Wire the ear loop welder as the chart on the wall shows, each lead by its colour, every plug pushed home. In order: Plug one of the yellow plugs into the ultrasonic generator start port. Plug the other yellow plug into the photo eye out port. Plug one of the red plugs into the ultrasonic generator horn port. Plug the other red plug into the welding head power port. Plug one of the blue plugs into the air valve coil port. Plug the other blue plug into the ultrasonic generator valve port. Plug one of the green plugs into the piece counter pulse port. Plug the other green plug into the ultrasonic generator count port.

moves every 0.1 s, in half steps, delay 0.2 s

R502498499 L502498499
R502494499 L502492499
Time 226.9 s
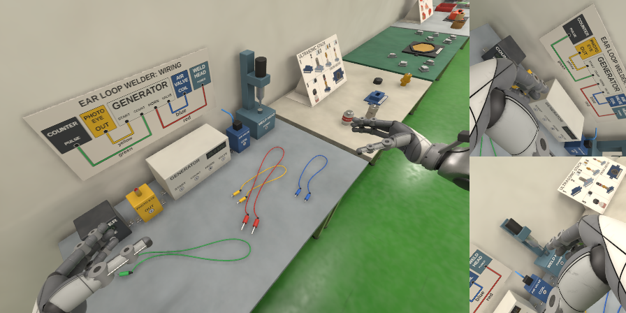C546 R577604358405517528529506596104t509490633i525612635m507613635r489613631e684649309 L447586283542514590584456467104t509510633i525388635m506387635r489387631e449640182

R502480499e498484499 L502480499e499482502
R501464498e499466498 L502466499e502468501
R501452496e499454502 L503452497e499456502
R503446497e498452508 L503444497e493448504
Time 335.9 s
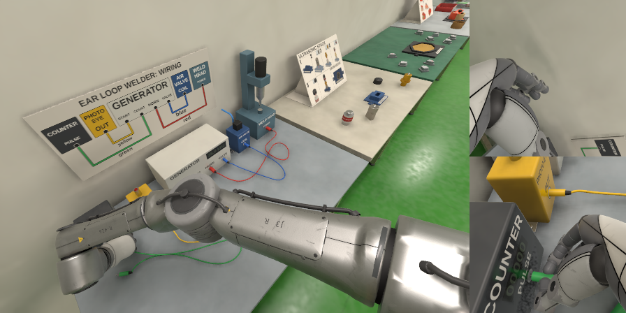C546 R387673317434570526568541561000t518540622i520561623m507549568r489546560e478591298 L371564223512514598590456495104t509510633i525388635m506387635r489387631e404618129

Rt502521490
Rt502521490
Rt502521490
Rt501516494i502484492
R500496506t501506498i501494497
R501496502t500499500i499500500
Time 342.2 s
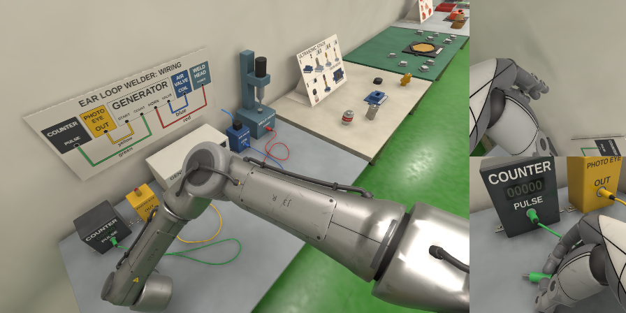C546 R401681297434574489486502599000t518541623i520562624m507547577r489544569e486583313 L371564224512514598590456495104t509510633i525388635m506387635r489387631e404618129

Rt502516493m500500497r500500497
R502502494t502516493m500500497
R502498494t502516493m500500497r500501497
R503490497t502516493m500500497
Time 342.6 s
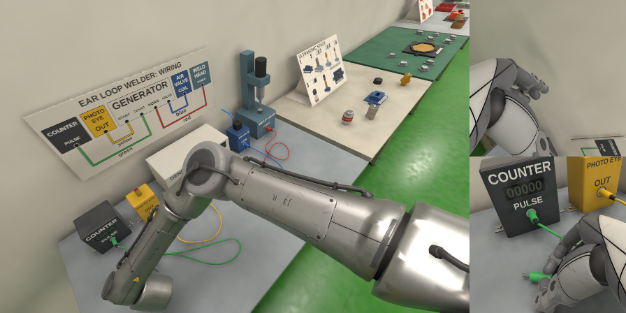C546 R401681297434574489486503599000t518541623i520562623m507547572r488545567e486583313 L371564224512514598590456495104t509510633i525388635m506387635r489387631e404618129

R514478504495504503500t502516493m500501498r501501497
R526466513493508502500t502516493m500501498r500501497
R545458526489514501500t502516493m500501499
R565456537487520503500t502516493m500501499r500501498e539460547
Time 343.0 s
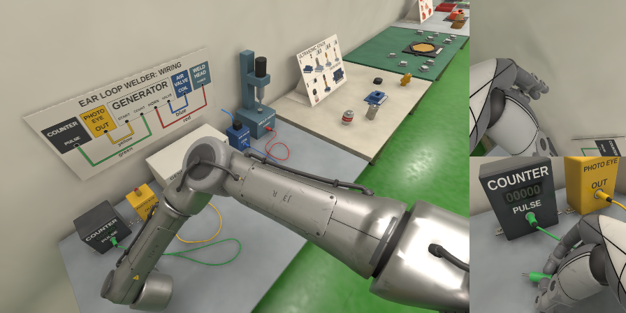C546 R402678298433574488488505599000t518541623i520562624m507548569r489546563e487581314 L370564224512514598590456495104t509510633i525388635m506387635r489387631e404618128

R579456545483524504500t502516493r500500498e552458555
R586458549481526503500t502516493
R590458550481526503500t502516493
R590460550481528503500t502516493
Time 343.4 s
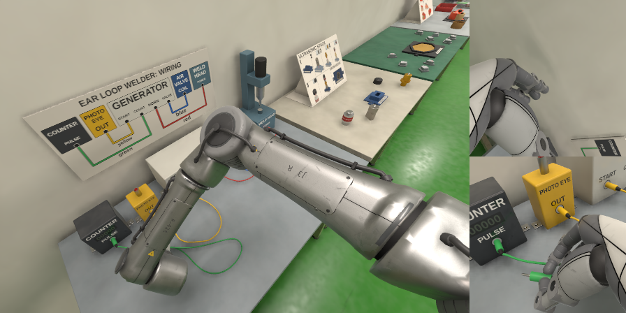C546 R419668308430571492506518598000t518541623i520562624m507549567r489547560e499571328 L371564224512514598590456495104t509510633i525388635m506387635r489387631e404618129

R587462554481528503500t502516493
R584468557483528504500t502516493e578470541 Le499498502
R576482567485526502500t502516493e572474533
R567496575489526501500t502516493
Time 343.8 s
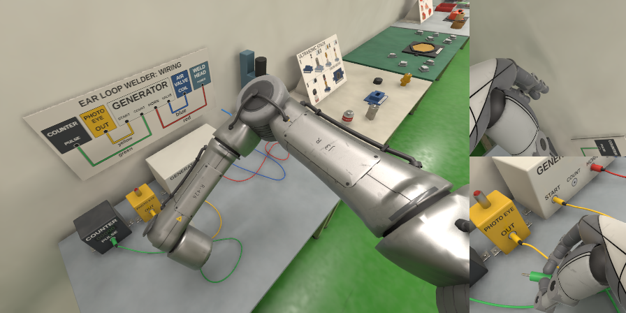C546 R435660318427568496523530593000t518541623i520562624m507549567r489547560e512566337 L371564224512514598590456495104t509510633i525388635m506387635r489387631e404618128

R561508584494526500500t502516493
R556514589496526501500t502516493
R553518590496526501500t502516493
R551520590496526501500t502516493e545508512
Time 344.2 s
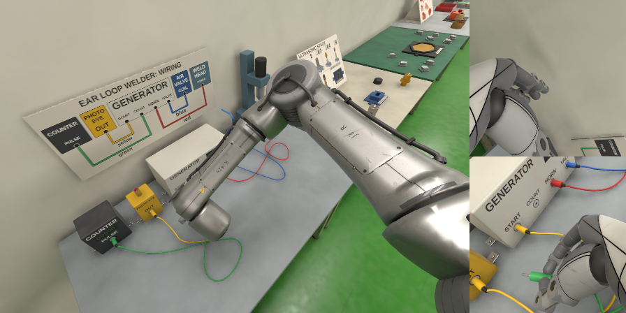C546 R449660336426567506540537584000t518541623i520562624m507549567r489547560e528562344 L371564224512514598590456495104t509510633i525388635m506387635r489387631e403618128

R547520589496526501500t502516493e531506508
R542520585496524499500t502516493
R526522577496520499500t502516493
R508524566498518499500t502516493
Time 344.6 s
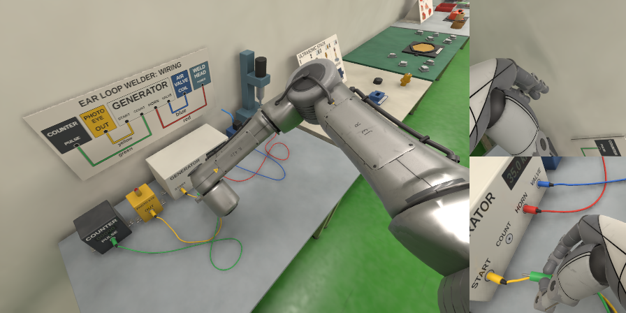C546 R459665356428567518555540573000t518541623i520562624m507549567r489547560e538564347 L371564224512514598590456495104t509510633i525388635m506387635r489387631e404618128

R491526549498514499500t502516493
R481524534500508500500t502516493
R482518520501506498500t502516493
R489508512t502516493
